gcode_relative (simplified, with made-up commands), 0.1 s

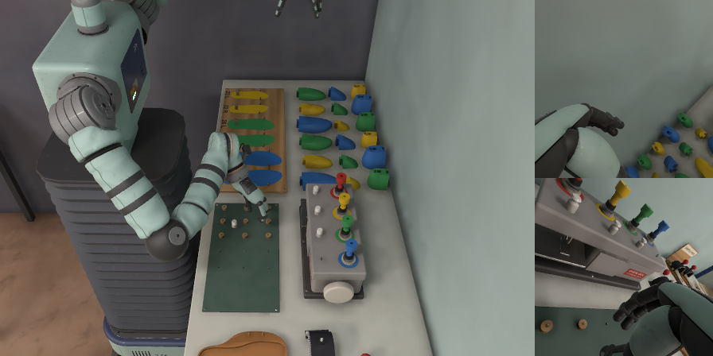R 368 -170 940, 0 0 -100, 71 -70 0, 28, tips 13 19 105, 20 60 106, 6 60 106. L 471 143 1347, 0 0 -100, -100 0 0, 81, tips 13 10 103, 18 -89 104, 3 -90 105. Base. Camera 411 -997 1873, -1 72 -70, 100 1 0

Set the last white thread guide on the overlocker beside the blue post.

T1 G91 G1 X-15.8 Y8.6 Z-11.9 A0.0 B0.0 C0.0 S28.7
T2 G91 G1 X-0.1 Y0.3 Z0.0
